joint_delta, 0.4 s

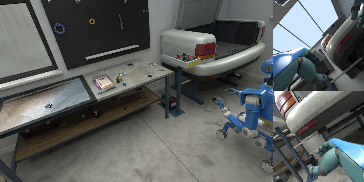R joints -25 7 -15 136 29 -31 51, 445 -74 162, 48 85 -22, 88 -46 12, 48, tips 16 15 124, 21 78 125, 4 78 126. L joints -20 12 -28 109 29 47 -34, 464 130 136, 100 -1 0, 0 -1 -100, 43, tips 15 -18 124, 22 -75 126, 5 -76 125. Torso joints 110. Base. Camera -371 1609 1262, 76 -38 -52, -50 -86 -10

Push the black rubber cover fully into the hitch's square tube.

R500501500499501501500500m500500500 L500500500500500499500485t502467490i498522494m500512497 B497368500
